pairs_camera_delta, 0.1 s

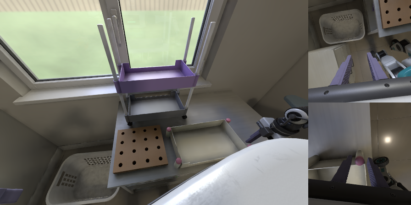R 515 231 539, -1 72 70, -9 69 -71, 44. L -355 219 237, -1 66 75, 100 -6 6, 44. Base. Head -25 44. Camera 1375, 0 -72 -69

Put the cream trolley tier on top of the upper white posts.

R: position x=-2 y=-20 z=-18 rotation rx=+0.0 ry=+0.3 rz=-0.4 grip=-16 | L: position x=+0 y=+0 z=+0
